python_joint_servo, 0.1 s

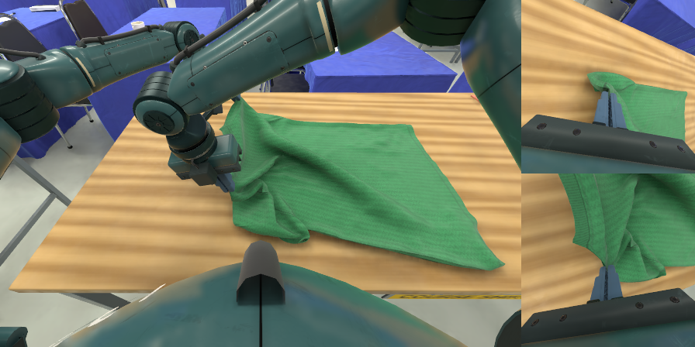R joints 121 -12 -117 90 116 -75 89, 380 68 883, 14 -25 -96, -3 -97 25, 2. L joints 94 21 -94 57 102 -54 26, 686 74 918, 41 -43 -81, -20 -90 38, 3. Torso joints 296. Base. Head 0 48. Camera 108 0 1222, 67 0 -74, 0 -100 0
right.servo_j([2.106, -0.213, -2.038, 1.562, 2.017, -1.317, 1.562])
right.gripper.move(0.002)
left.servo_j([1.632, 0.368, -1.645, 0.990, 1.787, -0.939, 0.457])
left.gripper.move(0.003)
torso.move(0.296)
base.move(0.000, 0.000, 0.000)
head.move(0.000, 0.839)

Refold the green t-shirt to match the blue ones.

right.servo_j([2.089, -0.241, -2.036, 1.557, 2.017, -1.310, 1.585])
right.gripper.move(0.005)
left.servo_j([1.618, 0.402, -1.657, 1.044, 1.771, -0.938, 0.491])
left.gripper.move(0.006)
